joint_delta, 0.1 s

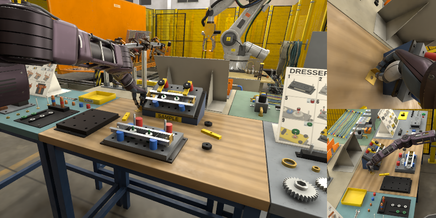R joints 78 2 -106 42 53 -68 78, 660 -66 28, -7 -16 -99, 90 -43 0, 5, tips 12 30 104, 20 47 106, 5 48 105, -8 34 55, -18 33 50. Torso joints 701. Base. Camera -190 -552 366, 87 36 -34, 39 -92 2

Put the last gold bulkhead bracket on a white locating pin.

R500500500500500500500495t500504500i500496500m500495500r500500500l500500500 B500500500
